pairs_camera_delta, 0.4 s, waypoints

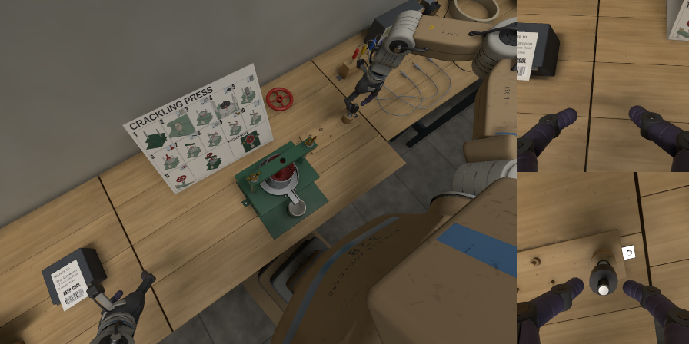R 355 -244 881, -1 34 94, 95 -30 12, 39, tips 0 -28 146, 0 28 147. L -308 277 591, -33 -7 94, 77 -59 22, 52, tips 0 35 146, 0 -34 147. Base. Camera 855, 1 -34 -94

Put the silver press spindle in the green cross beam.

R: position x=+0 y=+6 z=+16 rotation rx=+0.1 ry=-0.1 rz=+0.0 grip=-26 thumb thumb_x=+0 thumb_y=+10 thumb_z=+0 index index_x=+0 index_y=-7 index_z=+0 | L: position x=+0 y=+0 z=+0 rotation rx=+0.1 ry=+0.1 rz=+0.0 grip=+1 thumb thumb_x=+0 thumb_y=+0 thumb_z=+0 index index_x=+0 index_y=-1 index_z=+0 | base forward=+0 left=+0 turn_left=+0.0
